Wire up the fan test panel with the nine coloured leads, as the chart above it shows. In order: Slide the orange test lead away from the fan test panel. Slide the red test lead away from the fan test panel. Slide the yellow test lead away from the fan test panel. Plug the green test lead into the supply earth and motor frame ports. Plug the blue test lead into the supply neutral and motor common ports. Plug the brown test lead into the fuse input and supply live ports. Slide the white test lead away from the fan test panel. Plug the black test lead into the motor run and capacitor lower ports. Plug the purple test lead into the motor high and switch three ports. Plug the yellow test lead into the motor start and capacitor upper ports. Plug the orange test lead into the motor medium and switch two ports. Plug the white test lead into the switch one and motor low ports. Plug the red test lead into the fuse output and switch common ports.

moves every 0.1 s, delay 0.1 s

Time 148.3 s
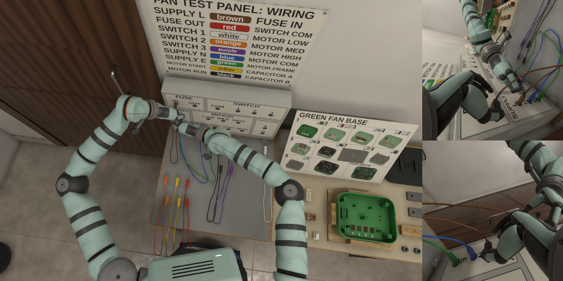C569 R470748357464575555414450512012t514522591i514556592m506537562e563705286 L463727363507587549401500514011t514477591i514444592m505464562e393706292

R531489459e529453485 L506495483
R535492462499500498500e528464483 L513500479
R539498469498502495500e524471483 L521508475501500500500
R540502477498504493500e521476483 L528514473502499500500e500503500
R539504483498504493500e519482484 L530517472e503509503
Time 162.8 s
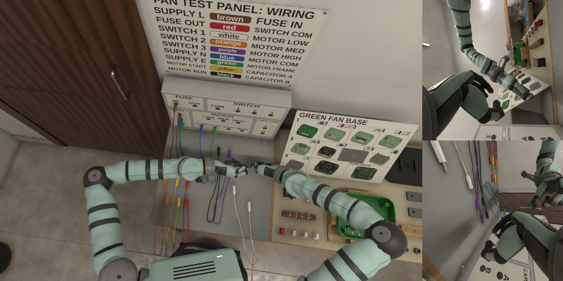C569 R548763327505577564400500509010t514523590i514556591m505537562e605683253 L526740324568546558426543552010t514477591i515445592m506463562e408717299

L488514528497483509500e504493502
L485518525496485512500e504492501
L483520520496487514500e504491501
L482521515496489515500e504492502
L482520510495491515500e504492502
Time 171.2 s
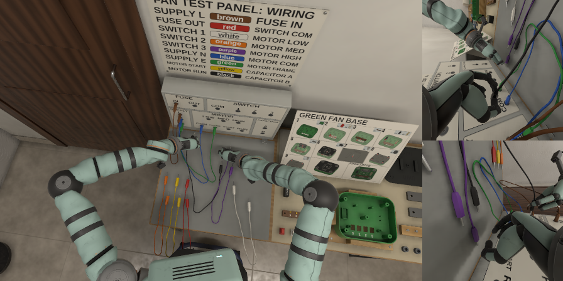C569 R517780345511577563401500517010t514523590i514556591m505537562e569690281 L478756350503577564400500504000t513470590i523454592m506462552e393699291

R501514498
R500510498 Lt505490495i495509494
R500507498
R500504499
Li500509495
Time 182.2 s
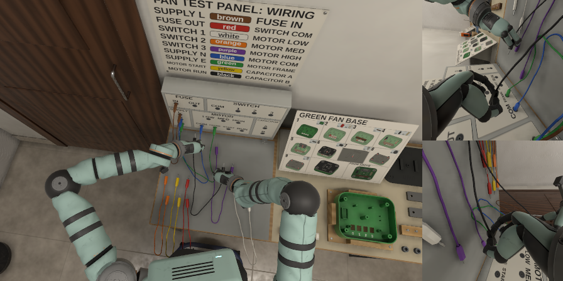C569 R511768321512576563402500518001t514529590i518547592m505538552e555664271 L484746342503577564400501504001t515471591i518453592m506462552e393694290

R511446500497500498500t503518489i501484488m500500501e524466466 L515472483498501495500
R512446502497499498500t504520488i504482487 L514471484498502495500
R514447503497499498500t504520487 L516471485498502496500
R517447504 L520472485498501496500t502489494
R524452504497500499500 L527475487498501495500
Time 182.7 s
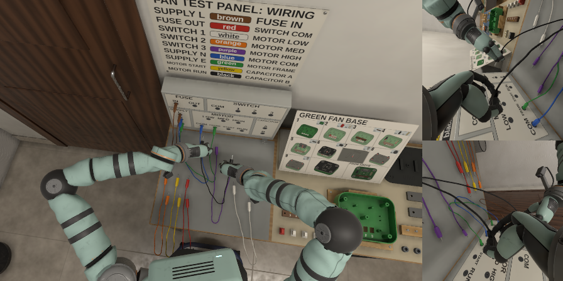C569 R517740322514579560402504517001t515529590i515547592m505538553e568649252 L492730333511579561401510506001t515471591i518453592m506462552e396687289

R533457505497500498500e546505478 L535477490498502494500e524491510
R542468506497500498500e554520484 L544483495498502494500
R549479508498501498500e557532489 L550488499497502493500t502489494
R551491509497500498500e551539495 L552496503497502492500t503487492i500511493
R550501511497500498500e542540498 L550505507497502492500t503485491i500513492
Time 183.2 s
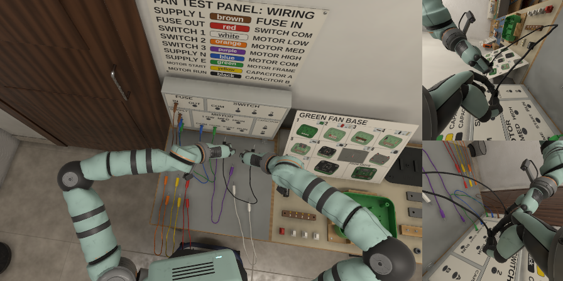C569 R535723324515581556402507516000t515530590i515547592m505538553e591656243 L512722330521580556402520508001t516471591i518453592m506462552e409685295

R539517513497500497500e527537508 L539520511497502492500t503483490i502514491
R525532516498500497500e512530518 L525534515498502491500t502481489i504515490
R510542519498500498500e500523525 L510543517498502491500t501480487i504517488
R499547518498501498500e491518530 L499548517498502492500
R494548517498500498500t501519488i504482486e488520532 L494551516498502493500
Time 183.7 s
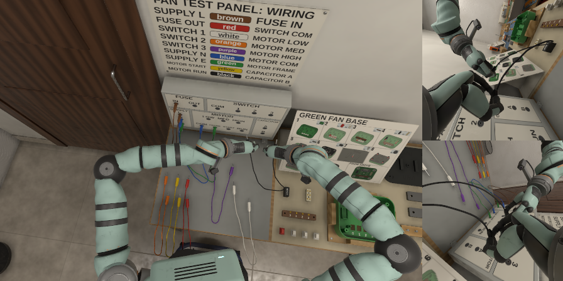C569 R554739334518584551402512515000t515530590i515547592m505538553e602676251 L532738338536579550407536510000t518470590i515453592m506462552e423705303

R493547516498500498500e487523532 L494550514498502493500
R494549515498500498500e485525532 L495550514497502493500
R493548516499500498500e484528531 L496548514497502493500t499485491i503514491e507507500
R494540518499500499500e485531527 L496541516498501494500t498489494i502510494e523501502
R496532520 L498532520499500496500t498491495i502509495
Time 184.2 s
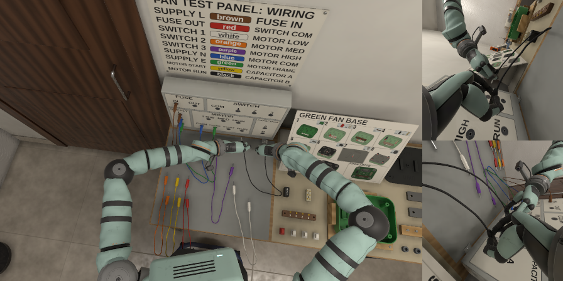C569 R552764343521585547402516514000t514530590i516547592m505538553e597686265 L530763346547577544413547512000t518470590i515453592m506462552e426715304

R498518518 L499517517t499489494i502510494
R499508514501500499500 L500507513500500500500t500487492i501513492
R498500509 L500499508t501486492
Lt501491495i500509495
Rt502517490i503483488
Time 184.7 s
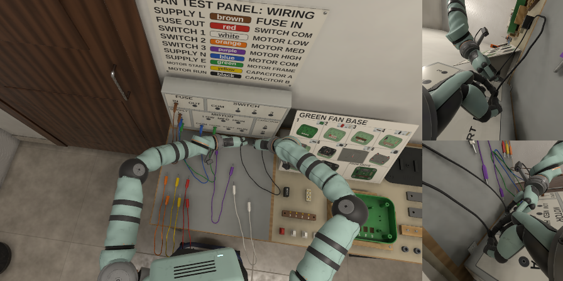C569 R551774352522586546403517514000t514530590i516547592m505538553e593697272 L530773355550575543414550512001t515470590i517452592m506462552e436714304

R499498499t501512494i502487492m500500499
Rt501508496i502490494
R499500499 L500500499
R499502501t501509496 L499501501
R499502503 L498502502
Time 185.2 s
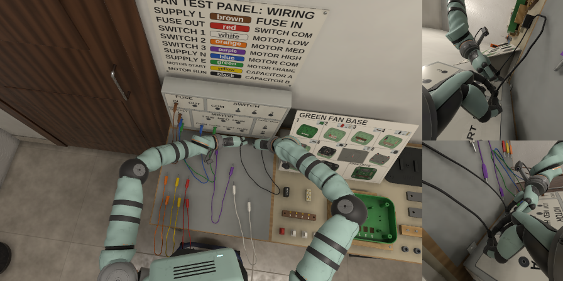C569 R551775352522586547403518514001t514529590i515547592m505538552e592698272 L530774355550575543414550511001t515471590i518452592m506462552e437715304

R498501503 L499500501
R499501502 L499499501
R500500502 L499498502
R499498503 L500497503
R499497504 L500497504
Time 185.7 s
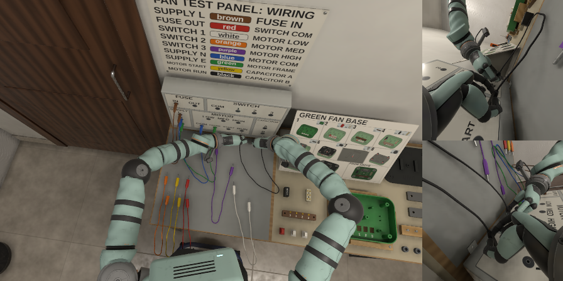C569 R551776354522586547403518514002t514528590i516547592m505538552e591700273 L530774357550575543414550511001t515471590i518452592m506462552e439715304

R500497504t501512494i502489493m500500501 L500498502
Rt500514493i502487492 L500499501
R500498503t500516492i502486491 Lt501489495i500510494
Rt500518490i502484489 Lt501490495
Rt501519489i503483488
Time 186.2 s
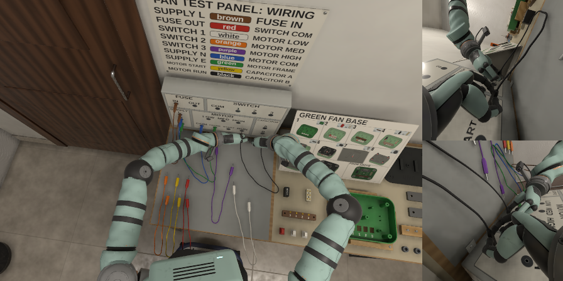C569 R551776355522586547403517514001t516529590i517547591m505538553e591701274 L530774358550575543414550511001t515471590i518453592m506462552e441715304

Rt501520488i503482487
R501498501 L500498501
R501497498 L501497503
R501497496 L501497505
R501497495 L501497506t501487494i499512493
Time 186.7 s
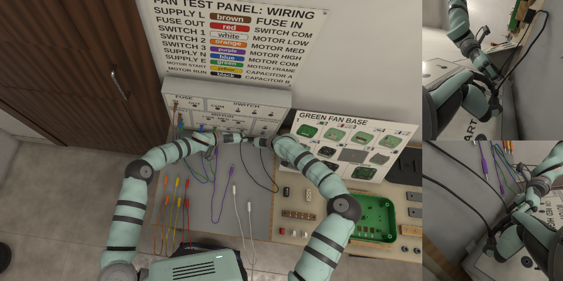C569 R551775355522585547403518514001t515529590i516547592m505538553e591700273 L531774359550575543414550511001t516471590i519453592m506462552e442714303

R500497495t500515491i503485489m500500499 L501497504t501485492i499513491
Rt500511495i503488493 Lt501484491i501515490
Rt500509496i502490494 Lt501482490i503517488
Lt501480488i504518487
hold
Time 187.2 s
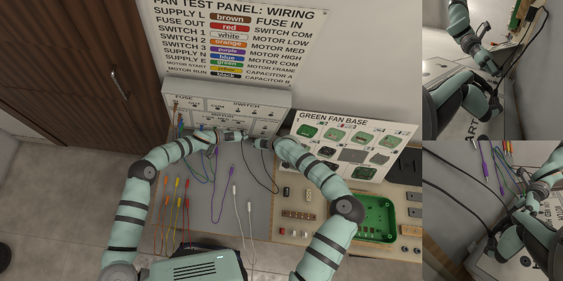C569 R551775353522585547403517514001t513529590i515547592m505538552e592699273 L531773361550575543414550512001t516471590i516453592m506462552e443714303

hold
hold
R498498499
hold
R498499500
